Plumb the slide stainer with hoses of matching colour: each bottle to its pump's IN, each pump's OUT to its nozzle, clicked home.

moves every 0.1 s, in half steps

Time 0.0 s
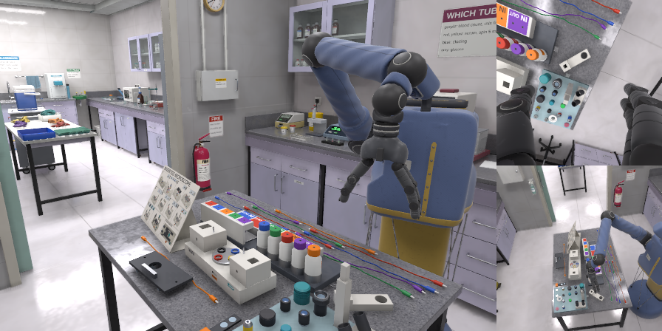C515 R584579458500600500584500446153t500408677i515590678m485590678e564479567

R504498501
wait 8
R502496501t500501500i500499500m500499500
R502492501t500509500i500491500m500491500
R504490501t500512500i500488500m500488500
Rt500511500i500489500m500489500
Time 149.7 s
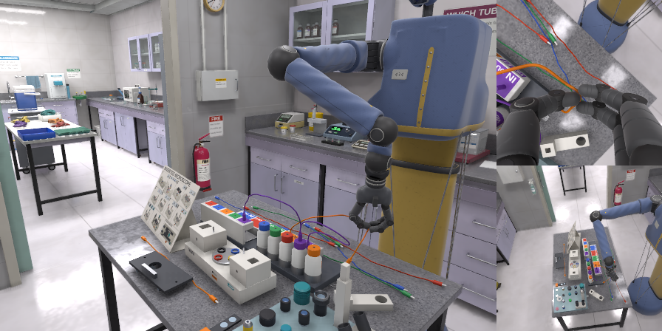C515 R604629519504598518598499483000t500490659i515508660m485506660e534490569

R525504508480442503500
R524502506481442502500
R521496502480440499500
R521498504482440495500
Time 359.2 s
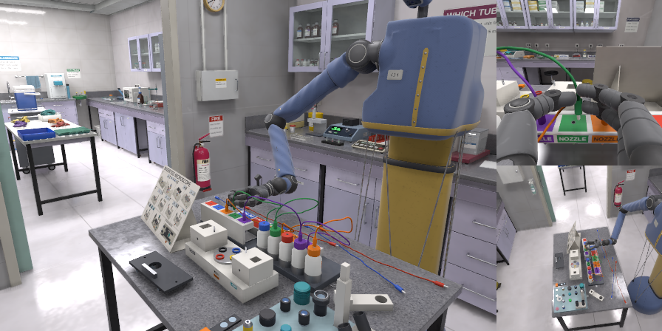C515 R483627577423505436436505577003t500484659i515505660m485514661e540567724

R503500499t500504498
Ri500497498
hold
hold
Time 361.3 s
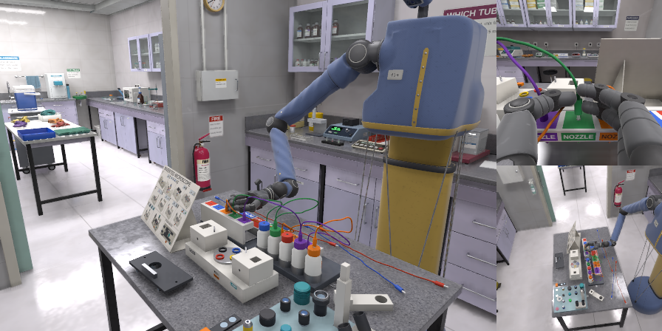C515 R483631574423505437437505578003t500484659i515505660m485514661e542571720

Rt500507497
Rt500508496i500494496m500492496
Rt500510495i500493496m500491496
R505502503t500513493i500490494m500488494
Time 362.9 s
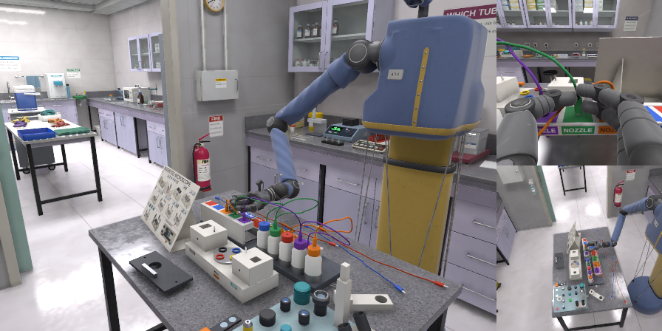C515 R485632575422504437437506578002t500485659i515504660m485514662e542571720

R507518504
R507524504
R507528504
hold
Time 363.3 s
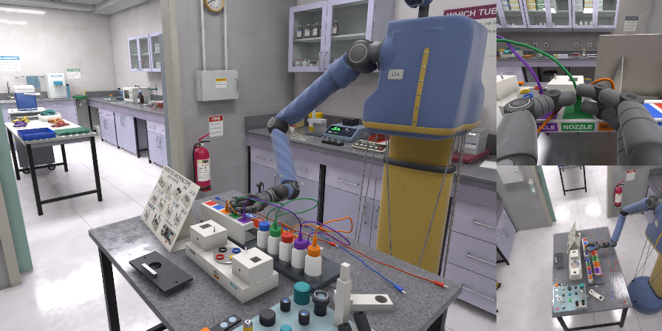C515 R485634575422504437437506578003t500484659i515504660m485514662e543572720

R505520503
hold
R507518504
R507508504
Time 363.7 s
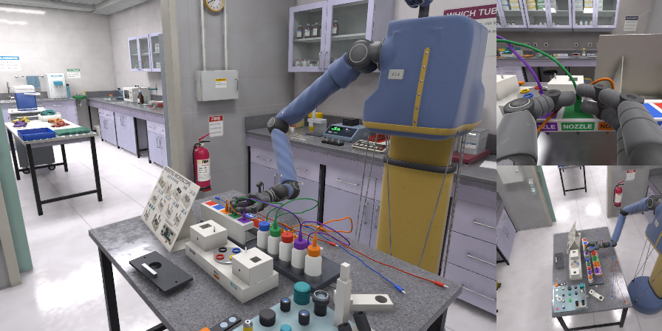C515 R485634575422504437437506578003t500484659i515504660m485514662e543572720

R505498503
R505498503
Rm500495497
R506498501
hold
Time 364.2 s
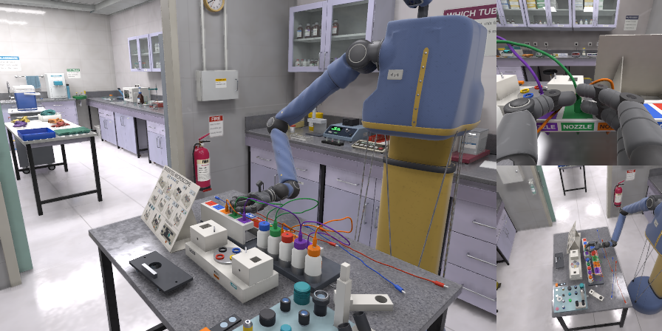C515 R485633575422505437437505578003t500484659i515504660m485513662e543572721

Ri500497498
R504498502t500503498i500501499m500497498
R502498501t500500498i500508499m500501498
R503496499t500498499i500512500m500504498
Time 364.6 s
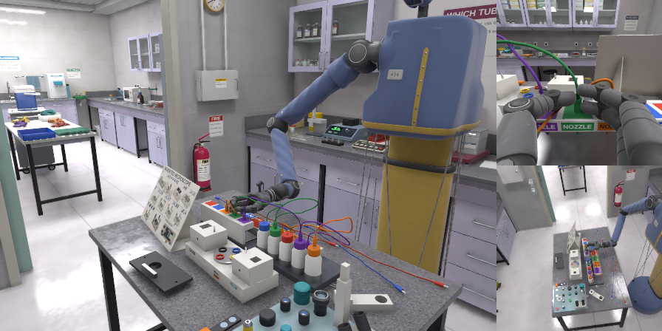C515 R485633575423505437437505578006t500483659i515508660m485514661e543572721

Rt500497499i500512500m500504498
R504496502
Rm500502500
R507494504i500501500
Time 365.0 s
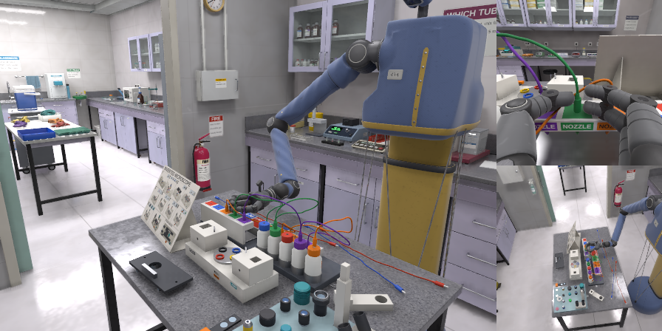C515 R485633576423505437437505578014t500481658i515518660m485517660e543571721

R511492505
R515490510
R520486514t500496500i500504500m500504500
R524484519501502498500t500493500i500507500m500507500e495486515
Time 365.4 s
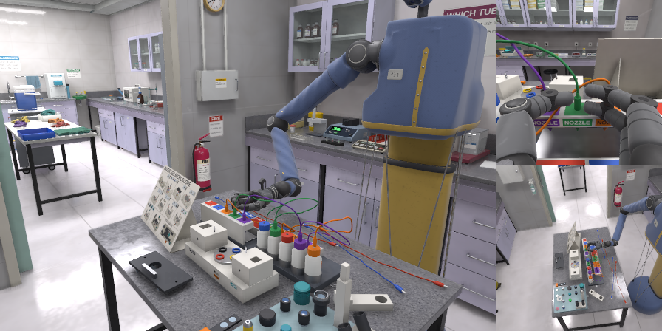C515 R488631578422505437437505578018t500479658i515519660m485519660e543570723

R528482523505502494500
R530486529514498485500
R527490534522492475500t500499500
R523494534525482472500
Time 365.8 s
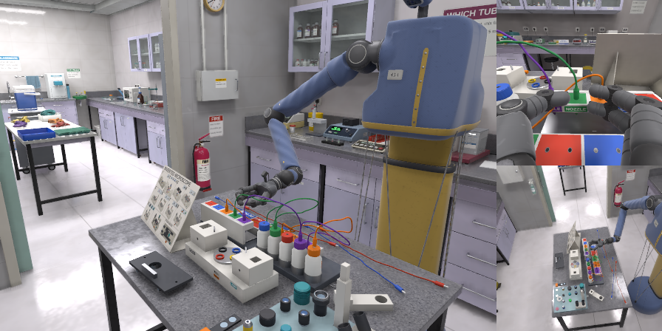C515 R494630585426523436435505576028t500474658i515524660m485524660e539560731

R518500531527474473500
R513504531529468474500
R512506529529466474500
R510508530530466477500
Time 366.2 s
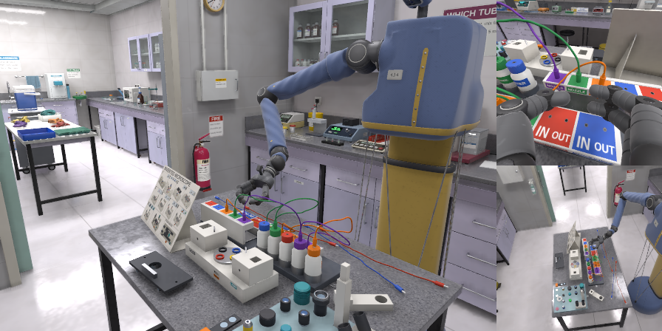C515 R497632591447548430421503561028t500474658i515525660m485524660e530533742

R511508528531464478500
R510508530533464479500
R507508530534464481500
R507510530535462484500
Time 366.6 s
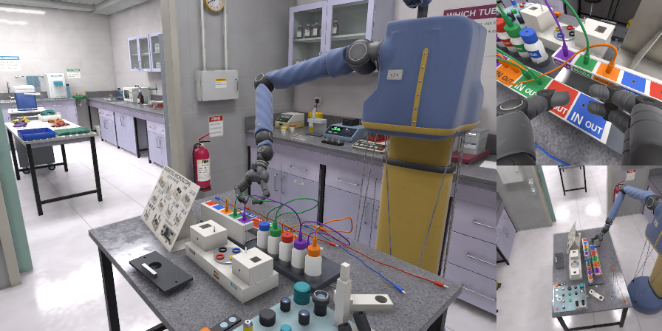C515 R500636597472569433408502540028t500474658i515525660m485524660e526515746

R508510533537462485500
R508508533538462488500
R507506535539462490500
R507508539539460493500
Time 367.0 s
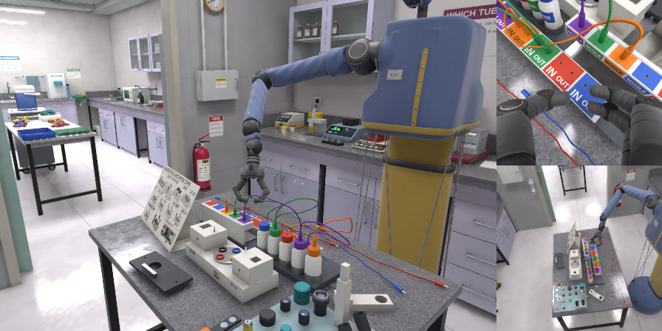C515 R502639606494586450401501514028t500474658i515525660m485524660e523511744

R506508541539460498500
R507508544540460500500e475516456
R506508550539458502500
R503508555540458505500
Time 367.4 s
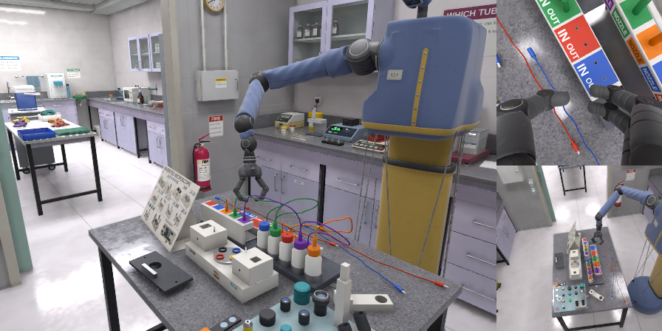C515 R503641617504597475401500484028t500474658i515525660m485524660e519513737

R504510563538458508500
R504514572535456511500
R501516581530454511500
R496520592521454508500
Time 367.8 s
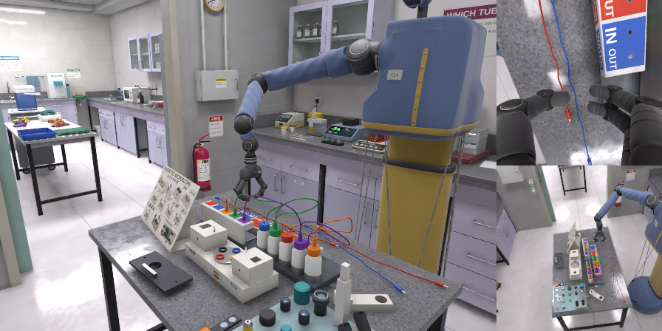C515 R503645634501600497412499452028t500474658i515525660m485524660e517515733

R492524599510456503500
R492528590502470501500
R491530574500486500500
R494530551
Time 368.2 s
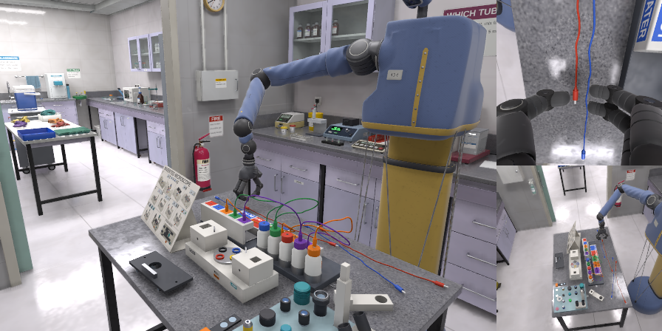C515 R501652652501600500423500437028t500474658i515525660m485524660e521509741

R498526530
R499520515
R501512507
R502504501
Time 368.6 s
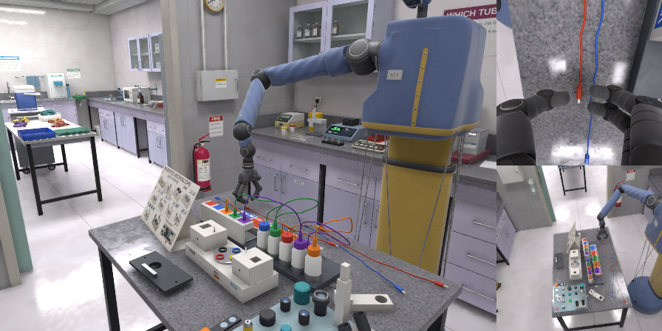C515 R500657655501600500422500437028t500474658i515525660m485524660e522509742

hold
hold
R505506498t500504500i500496500m500497500
R505516494501498503500t500505499i500497499m500497499
R506526492t500503500i500497500m500497500
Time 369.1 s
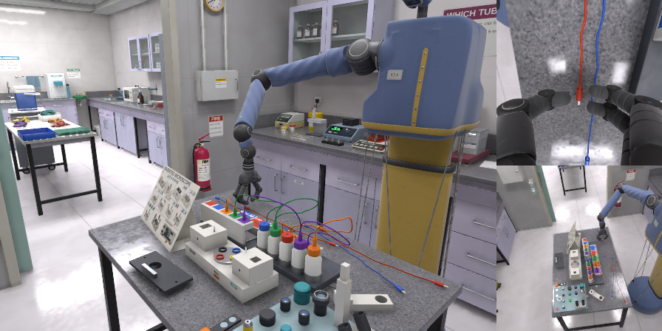C515 R500659654500600500423500437024t500477658i515522660m485523660e522511741

R505530494t500504498i500497499m500497499
R504530497t500509496i500493497m500493497
R504528500t500500499i500499500m500499500
R504524500t500497502i500501501m500501501
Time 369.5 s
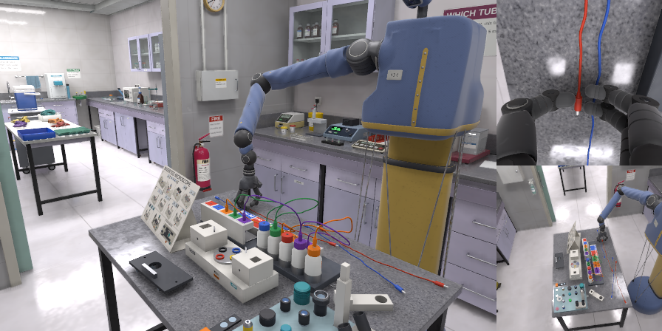C515 R501666653500600500423500436012t500483655i515518658m485518658e521515739

R502518501
Ri500502501
hold
Ri500503502m500502502
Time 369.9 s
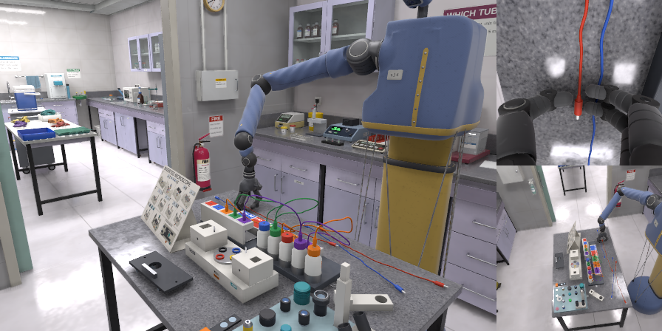C515 R501668653499600500423499436019t500479658i515519659m485519659e521517739

Rm500503502
Rt500498501
Rt500498502i500504502m500503502
Rt500503502i500498502m500498502
Rt500504501i500497501m500497501
Rt500504501i500496501m500496501
Rt500504500i500495500m500495500
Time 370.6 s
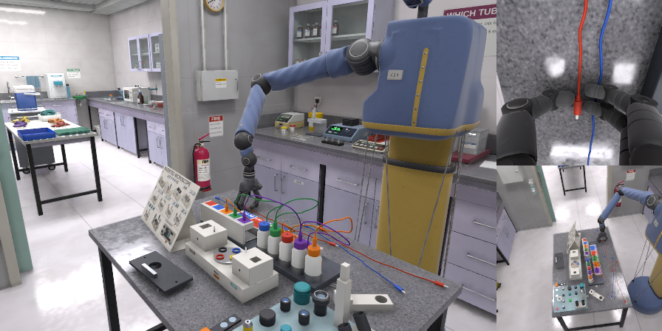C515 R500668653499600500423499436014t500482658i515518660m485518660e521516739

Rt500504500i500495500m500495500
Ri500495500m500495500
Rt500500501i500495500m500498500
Rt500498500i500495500m500501500
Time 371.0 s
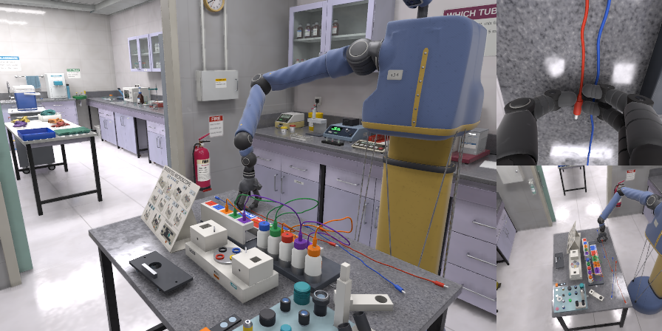C515 R500668653499600500423499436008t500484659i515513660m485515660e521516739

Ri500495500m500501500
Ri500495500
Ri500495500
Ri500495500
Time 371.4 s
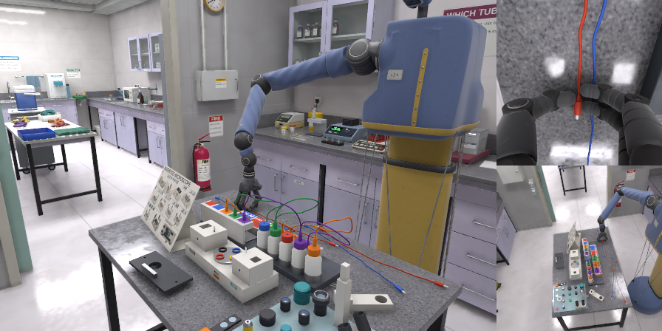C515 R500668653499600499423499436008t500483658i515510660m485515660e521516739

Ri500495500
Rt500501500i500499500m500499500
Rt500504498i500498498m500497499
Rt500507497i500496497m500495498
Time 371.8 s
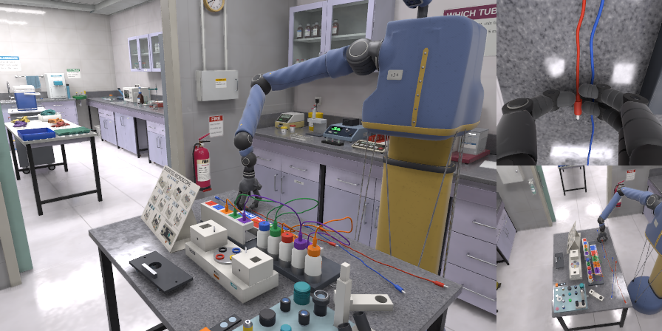C515 R500668653499600499423499436007t500483658i515509660m485515659e521516739

R505502503t500508497i500495497
R505498503m500495498
R505492503i500495498
R505486503m500494498
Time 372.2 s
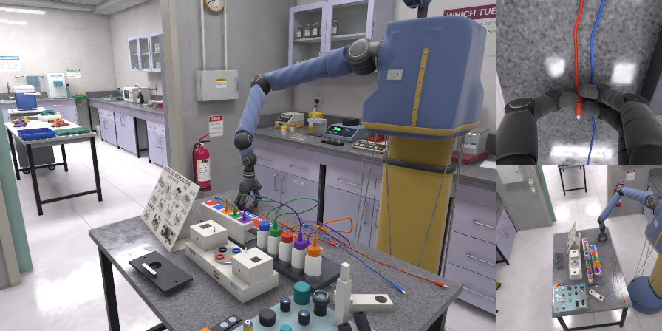C515 R500667653499600500423499436003t500486658i515508659m485515659e521516739

R504480500i500495498
R503474499t500504498i500497499m500495498
R503474499t500502499i500498500m500497499
R503478499
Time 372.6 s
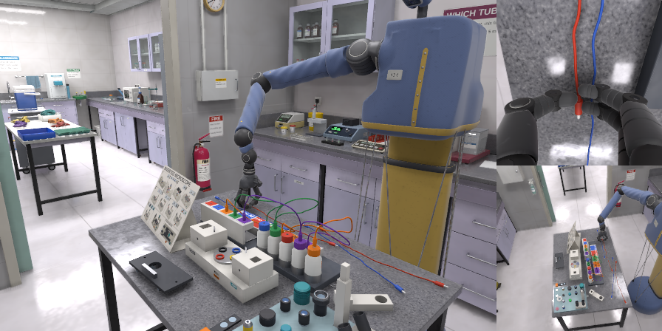C515 R501663654499600500423500436003t500486658i515507660m485515660e522514740

R503484499
Rm500496499
hold
hold
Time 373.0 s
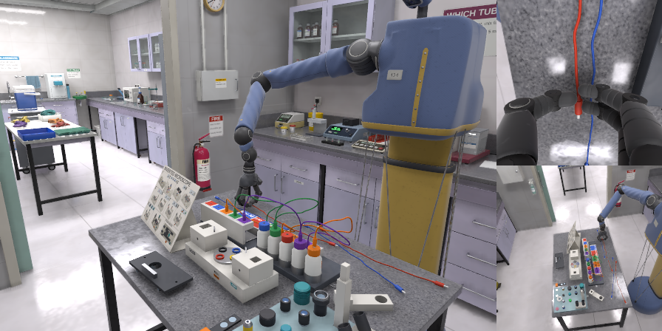C515 R501662654500600500423500436004t500485658i515507660m485515661e522513740

R504488497500486500500
R505478494500472500500e496488498
R510470485496464495500t500504499m500496498
R514464476491462487500t500504498i500496498m500495497
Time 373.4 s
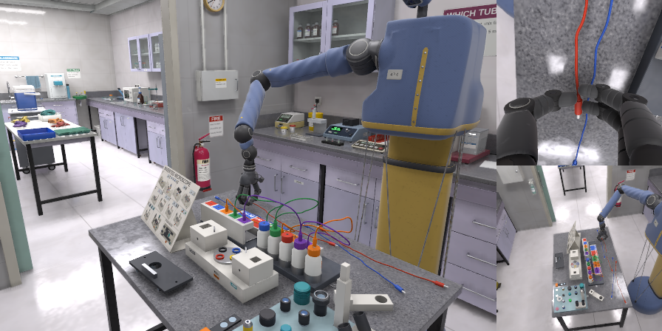C515 R502658652501600499435500424004t500485658i515507660m485515661e521511740

R523458460485464477500t500505498
R525454446481470470500t500506497i500495497m500494497
R525454434480486465500i500495497m500493497
R522454430479502462500t500507497i500494497
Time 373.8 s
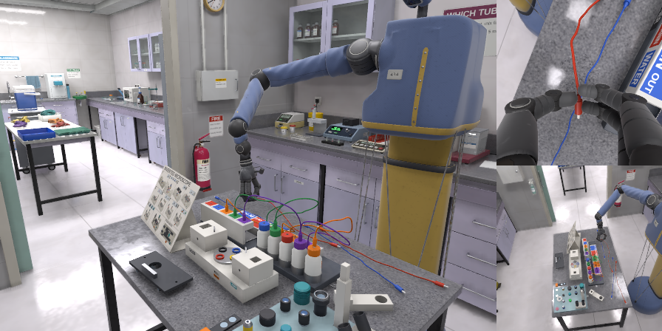C515 R507649641522597488452500412003t500486658i515507660m485515661e520510738

R518458430479514462500
R514462433478522464500
R509466437477526466500m500492496
R504470444476528468500
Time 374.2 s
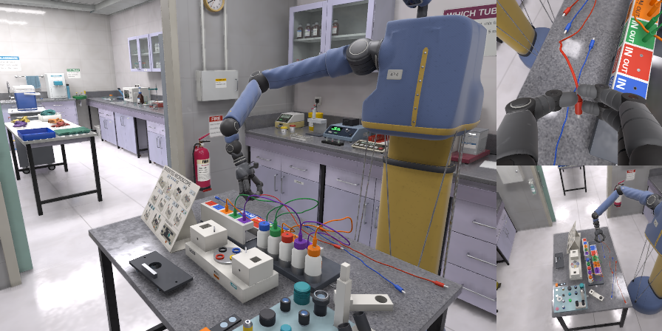C515 R510641626543585469441500419002t500486658i515506660m485515661e519513736

R500474446473530469500
R497478449472532470500
R495480453473532473500
R496480455472532475500
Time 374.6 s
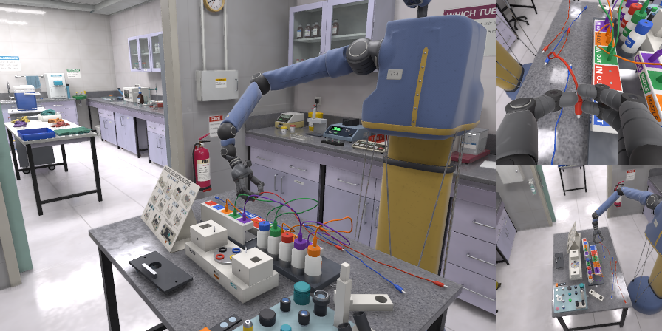C515 R509636614550567445425501434002t500486658i515506660m485514661e521515738

R494482459470532476500e515512519
R493486461468534479500
R493488461469534482500
R495490461468534484500
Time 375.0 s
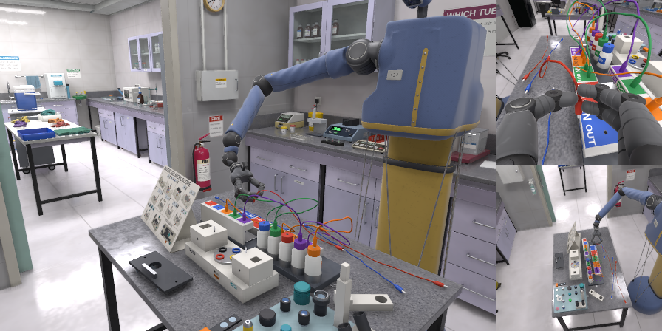C515 R507632604544545422412502452002t500486658i515506660m485514661e525519742

R497492462467534485500
R499494462466534487500
R504498462468536488500
R506502462469536491500
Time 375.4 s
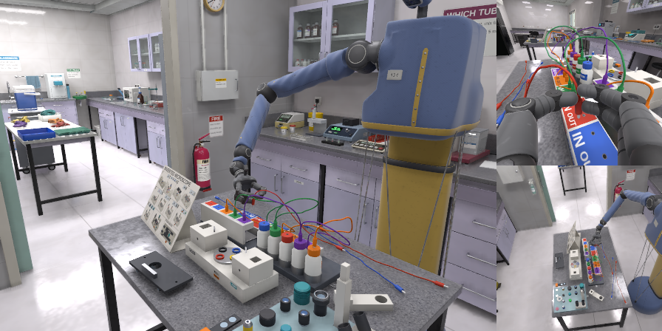C515 R505630595527522406404502473002t500486658i515506660m485514661e531530745

R511506461470538494500
R514512460475542496500
R518518460486544497500
R519524463494546499500
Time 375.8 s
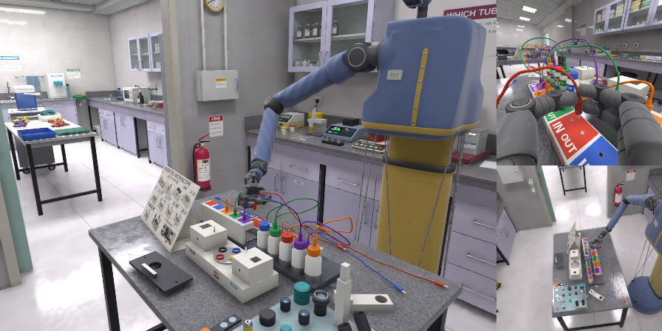C515 R507633586500506400400502500002t500486658i515506660m485514661e541548746

R517526471498540499500
R514528482499532497500
R508522488499524497500t500506497m500493497
R505516494500516500500m500492496
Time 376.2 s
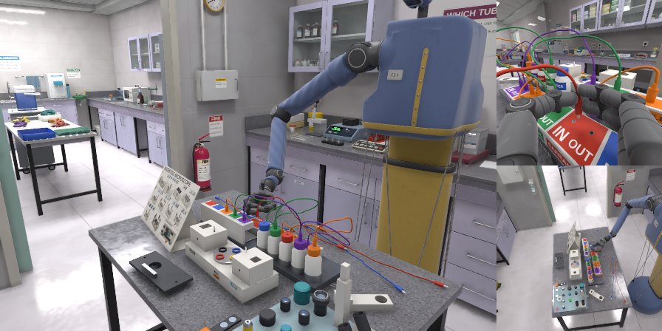C515 R509638581477505403403504523002t500486658i515506660m485515661e550560745

R502506496m500493497
Rt500504498i500497498m500495497
Rt500503499i500498499m500495498
hold
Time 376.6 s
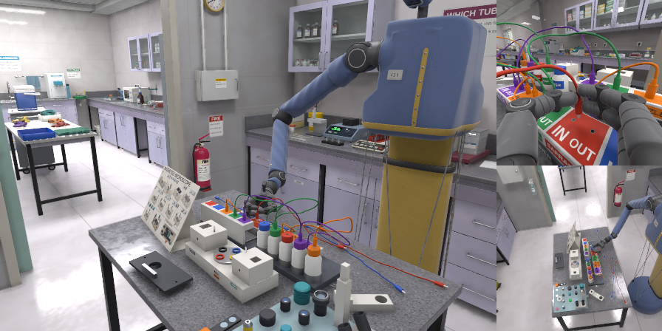C515 R508640581474505404404503526002t500486658i515506660m485515661e552562745

hold
hold
hold
hold
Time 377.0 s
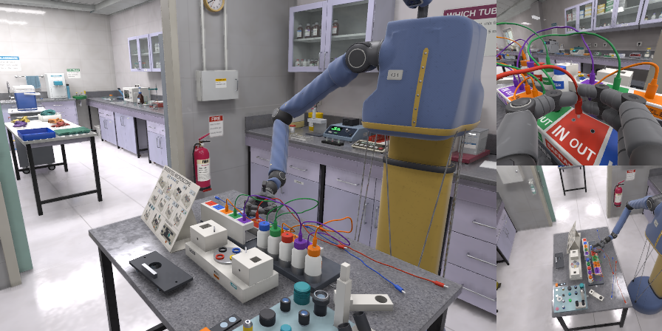C515 R509639581474505404404503526003t500486659i515506660m485515661e552562745

hold
hold
hold
R509500500500502500500
